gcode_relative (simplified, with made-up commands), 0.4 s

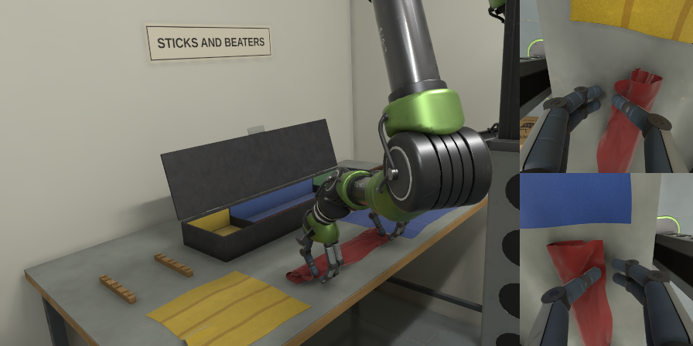R 279 -156 833, 4 0 -100, -100 0 -4, 15, tips 0 -16 145, 12 15 146, -12 16 146. L 286 135 827, 6 0 -100, 100 0 6, 14, tips 0 16 145, 12 -15 147, -12 -15 147. Base. Camera -289 822 1295, 72 -65 -24, -68 -73 -8

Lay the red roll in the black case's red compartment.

T1 G91 G1 X6.1 Y9.8 Z15.4 A-0.2 B1.6 C0.0 S14.7
T2 G91 G1 X-10.6 Y8.3 Z-2.2 A-0.3 B1.6 C0.0 S14.6
